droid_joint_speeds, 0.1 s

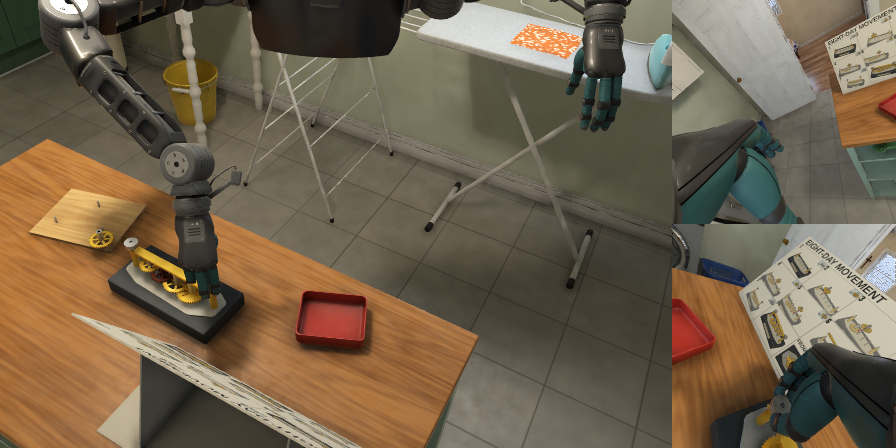R joints 93 45 -117 99 -129 42 -115, 600 -182 103, 0 -1 -100, 98 21 0, 17, tips 16 31 124, 24 64 125, 6 63 125, -10 42 57. L joints 56 121 -44 127 103 -56 17, 382 467 377, 0 0 -100, -100 0 0, 96, tips 15 12 123, 21 -106 124, 4 -106 125, -13 -107 122. Torso joints 495. Base. Camera 1291 45 906, -73 0 -68, -3 100 3

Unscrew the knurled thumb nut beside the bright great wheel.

[0.06, 0.01, -0.07, -0.09, 0.39, -0.27, -0.65, 0.96, -0.005, -0.082, 0.024, 0.008, 0.041, 0.014, 0.000, 0.034, 0.016, 0.000, 0.000, 0.000, 0.00, 0.00, 0.01, 0.00, 0.00, 0.00, 0.00, 0.00, 0.000, 0.000, 0.000, 0.000, 0.000, 0.000, 0.000, 0.000, 0.000, 0.000, 0.000, 0.000, -0.001, 0.000, 0.000, 0.00]
